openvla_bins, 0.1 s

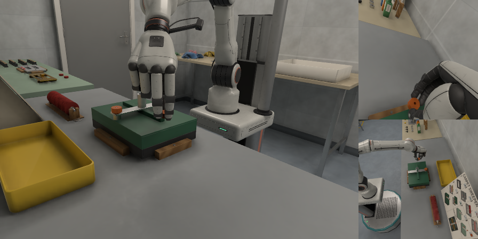R -39 -25 620, -2 93 38, 1 38 -93, 19, tips 22 46 176, 33 89 178, 8 84 177, -15 61 79, -31 59 72. Camera 1145, 4 -93 -35

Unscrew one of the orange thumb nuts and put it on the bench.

129 139 120 128 145 134 9 128 128 128 128 128 128 128 128 128 128 128 128 128 128 128
